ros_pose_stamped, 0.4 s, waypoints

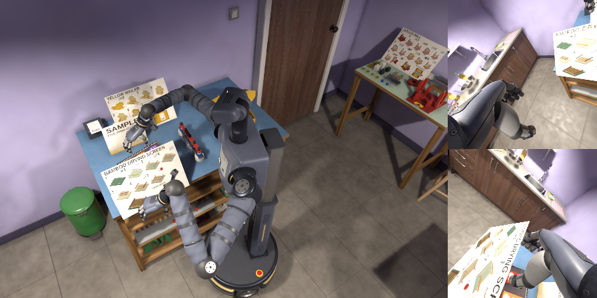R 519 -267 1153, -1 0 -100, 93 37 -1, 70, tips 15 4 124, 21 89 126, 4 89 125, -12 90 122, -28 89 109. L 455 176 1201, 1 0 -100, -97 26 0, 69, tips 15 -5 124, 20 -89 125, 4 -89 125, -13 -90 122, -27 -89 109. Base. Camera 333 948 2397, -15 -66 -74, -97 22 0
right_pose: {position: {x: 0.5186, y: -0.2667, z: 1.1528}, orientation: {x: -0.562, y: -0.827, z: 0.003, w: 0.003}}
right_gripper: {position: 0.0700}
right_thumb: {thumb_x: 0.0150, thumb_y: 0.0040, thumb_z: 0.1245}
right_index: {index_x: 0.0207, index_y: 0.0889, index_z: 0.1256}
right_middle: {middle_x: 0.0040, middle_y: 0.0891, middle_z: 0.1252}
right_ring: {ring_x: -0.0122, ring_y: 0.0896, ring_z: 0.1216}
right_little: {little_x: -0.0275, little_y: 0.0892, little_z: 0.1089}
left_pose: {position: {x: 0.4545, y: 0.1760, z: 1.2013}, orientation: {x: -0.609, y: 0.793, z: 0.000, w: 0.003}}
left_gripper: {position: 0.0689}
left_thumb: {thumb_x: 0.0151, thumb_y: -0.0051, thumb_z: 0.1245}
left_index: {index_x: 0.0205, index_y: -0.0891, index_z: 0.1253}
left_middle: {middle_x: 0.0038, middle_y: -0.0888, middle_z: 0.1254}
left_ring: {ring_x: -0.0127, ring_y: -0.0897, ring_z: 0.1217}
left_little: {little_x: -0.0270, little_y: -0.0887, little_z: 0.1093}
base: {forward: 0.0000, left: 0.0000, turn_left: 0.000}

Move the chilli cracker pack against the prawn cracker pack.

right_pose: {position: {x: 0.5852, y: -0.3768, z: 1.0841}, orientation: {x: -0.513, y: -0.858, z: -0.001, w: 0.002}}
right_gripper: {position: 0.0701}
right_index: {index_x: 0.0206, index_y: 0.0890, index_z: 0.1255}
right_middle: {middle_x: 0.0040, middle_y: 0.0892, middle_z: 0.1252}
right_ring: {ring_x: -0.0121, ring_y: 0.0892, ring_z: 0.1216}
left_pose: {position: {x: 0.4546, y: 0.1758, z: 1.2015}, orientation: {x: -0.609, y: 0.793, z: 0.000, w: 0.004}}
left_thumb: {thumb_x: 0.0150, thumb_y: -0.0043, thumb_z: 0.1241}
left_middle: {middle_x: 0.0038, middle_y: -0.0896, middle_z: 0.1259}
left_ring: {ring_x: -0.0123, ring_y: -0.0890, ring_z: 0.1215}
left_little: {little_x: -0.0277, little_y: -0.0916, little_z: 0.1082}
